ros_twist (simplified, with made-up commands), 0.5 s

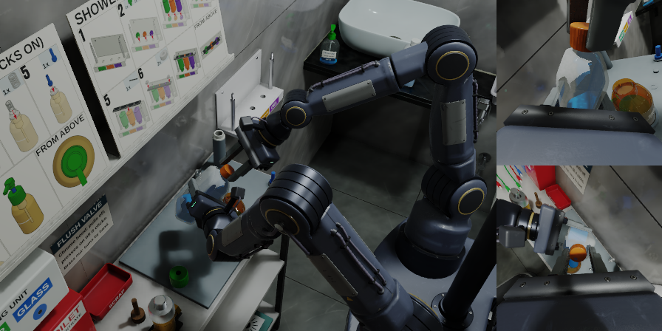R 536 7 252, 54 38 -75, 78 -55 29, 38. L 595 35 175, 70 -67 -24, -63 -43 -65, 56. Base. Camera 100 729 1098, 34 -63 -70, -88 -48 1

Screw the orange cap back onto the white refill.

right_twist: {linear: {x: 0.000, y: 0.000, z: 0.001}, angular: {x: -1.10, y: -0.78, z: 1.55}}
right_gripper: {position: 0.038}
left_twist: {linear: {x: 0.000, y: 0.000, z: 0.000}, angular: {x: 0.00, y: 0.00, z: 0.00}}
left_gripper: {position: 0.051}
cmd_vel: {linear: {x: 0.000, y: 0.000}, angular: {z: 0.000}}
